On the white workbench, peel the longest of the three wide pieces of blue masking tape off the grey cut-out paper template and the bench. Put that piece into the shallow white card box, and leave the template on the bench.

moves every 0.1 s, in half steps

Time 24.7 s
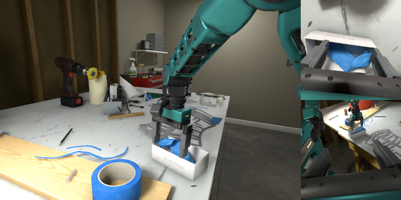C513 R637504399412529463459492591094e714556422 L515566361496600503429495570093e535474298

L510506488504500503500
L512506487504500503463
L512506487506500504500
L511506490507500505460
L509506491507500505467e512498483
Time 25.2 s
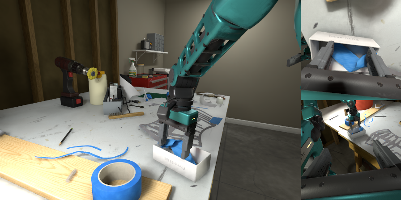C513 R637504398412529463459492591094e714556422 L518566358493600507429490570067e539471295

L509506491507500505463e509504478
L509506491507500505500e509506478
L509506491507500505468e509506478
L509506491507500505500e511506477
L507506492507500505500e510504479
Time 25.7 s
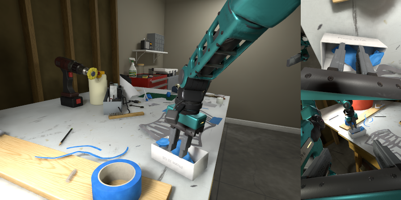C513 R637504399412529463459492591094e714556422 L520566355489599511430484569027e542472289

L504506496504500504500e505504488
hold
hold
hold
L500486496500500500508e504510480
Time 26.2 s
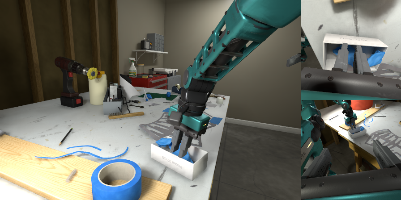C513 R637504399412529463459492591094e713556422 L521566354486598513430481569018e543472287

L497464495500502500521e506520463
L487442493497508504500e505530457
L479432490494514505529e503534461
L474428488491522509500e501528470
L469426487488528511528e495526478
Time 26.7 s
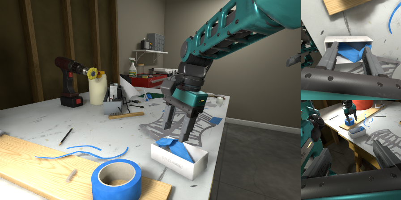C513 R637504399412529463459492591094e713556422 L516549352482598510441481579059e545480277

L466428486488528511500e496516488
L466430486488528513522e504502496
L470438488490524512500
L476452492491520509500
L487476496
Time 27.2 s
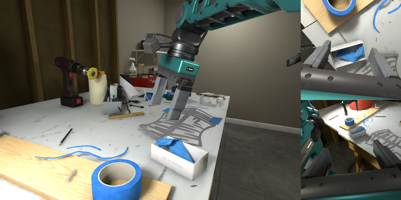C513 R637504399412529463459492591094e713556422 L508532348475597506462484591085e545481275

hold
L500500500
hold
hold
hold
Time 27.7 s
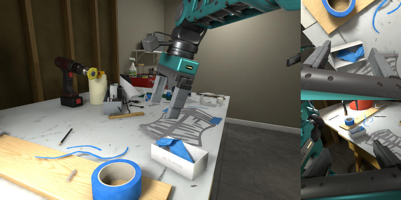C513 R637504399412529463459492591094e713556422 L508532348474597506462484591085e545481275

hold
hold
hold
hold
hold
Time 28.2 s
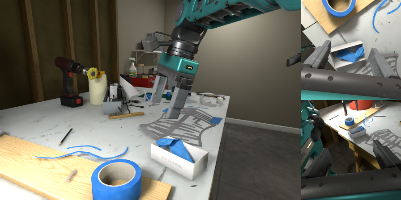C513 R637504399412529463459492591094e713556422 L508532348474597506462484591085e545481275

done
